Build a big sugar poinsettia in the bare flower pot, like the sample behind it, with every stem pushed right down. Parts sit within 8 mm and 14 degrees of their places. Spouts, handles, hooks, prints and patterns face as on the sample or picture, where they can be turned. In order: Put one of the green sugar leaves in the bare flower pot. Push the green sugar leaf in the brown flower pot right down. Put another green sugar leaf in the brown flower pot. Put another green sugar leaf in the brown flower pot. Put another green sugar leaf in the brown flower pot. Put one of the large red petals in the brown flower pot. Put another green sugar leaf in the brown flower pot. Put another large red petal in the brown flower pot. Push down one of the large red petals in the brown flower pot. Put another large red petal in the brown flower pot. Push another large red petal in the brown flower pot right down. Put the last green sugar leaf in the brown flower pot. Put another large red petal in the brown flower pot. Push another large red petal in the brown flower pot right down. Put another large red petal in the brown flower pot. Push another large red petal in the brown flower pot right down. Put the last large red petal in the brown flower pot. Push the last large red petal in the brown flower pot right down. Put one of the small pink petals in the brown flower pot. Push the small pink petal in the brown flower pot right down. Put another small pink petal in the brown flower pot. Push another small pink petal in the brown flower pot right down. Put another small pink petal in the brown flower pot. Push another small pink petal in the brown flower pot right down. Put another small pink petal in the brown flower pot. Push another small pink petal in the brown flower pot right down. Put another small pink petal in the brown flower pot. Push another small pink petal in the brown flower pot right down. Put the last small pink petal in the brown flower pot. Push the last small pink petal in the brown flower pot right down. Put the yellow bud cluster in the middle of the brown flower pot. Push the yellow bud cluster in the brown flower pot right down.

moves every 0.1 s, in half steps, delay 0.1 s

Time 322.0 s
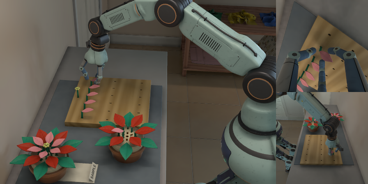C536 R459724586484599500599516498037t500473647i523513646m477513647e533625543

hold
Rt500502501m502499500
Rt500503501i497498500m503498500
hold
Rt500503500i497498499
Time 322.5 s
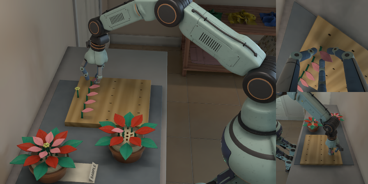C536 R459724586484599500599516498032t500476649i521512647m480512647e533625543

Rt500504499i496498499m503499499
Rt500504500m504498499
Rt500504500i495499499
Rt500504499m505499498
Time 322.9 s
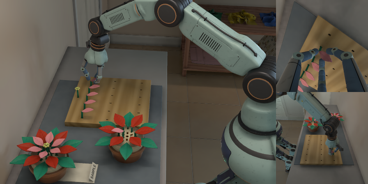C536 R459724586484599500599516498026t500481648i519510647m481510647e533625543

Rt500505498i495500498
Rt500505498i495501498m505501498
hold
hold
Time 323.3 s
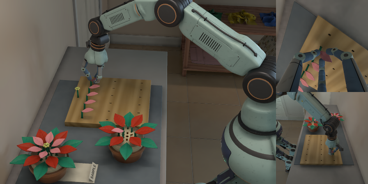C536 R459724586484599500599516498022t500486647i518511647m481511646e533625543

R499498502
hold
R499496502
R500494500
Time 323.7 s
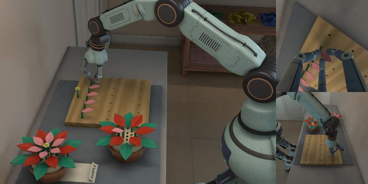C536 R458723586484599500599516498021t500487646i518511646m482511646e533625543

R500492500
R502492501
R500492500
R500494500
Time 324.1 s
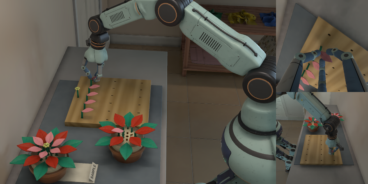C536 R459722587484599500599516498021t500487646i518511646m482511646e534624543

R500494500
hold
hold
hold
R500498500
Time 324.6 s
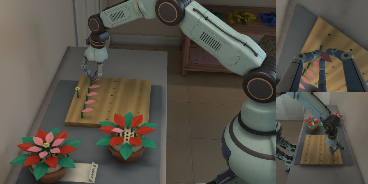C536 R459721587484599500599516498021t500487646i518511646m482511646e534623543

R500496500
R500492500
R500490500
R500486500
